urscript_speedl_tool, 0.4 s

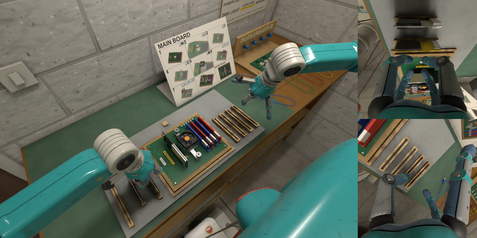R 257 494 474, -14 96 25, 80 -4 60, 39, tips 0 -26 123, 93 0 111, 0 26 123, -96 0 109. L -101 534 213, 15 97 18, -98 12 15, 28, tips 0 21 123, 21 0 123, 0 -21 123, -21 0 123. Base. Camera 1521, -1 79 61, 100 2 0

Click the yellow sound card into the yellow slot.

speedl(in_tool([0.000, 0.000, 0.000, 0.00, 0.00, 0.00]), a=5) # right
rq_move(175) # right
set_thumb([0.000, 0.000, 0.000]) # right
set_index([0.000, 0.000, 0.000]) # right
set_middle([0.000, 0.000, 0.000]) # right
set_ring([0.000, 0.000, 0.000]) # right
speedl(in_tool([0.019, 0.013, 0.045, 0.02, -0.01, 0.00]), a=5) # left
rq_move(197) # left
set_thumb([0.000, 0.000, 0.000]) # left
set_index([0.000, 0.000, 0.000]) # left
set_middle([0.000, 0.000, 0.000]) # left
set_ring([0.000, 0.000, 0.000]) # left
set_base([0.000, 0.000, 0.000])
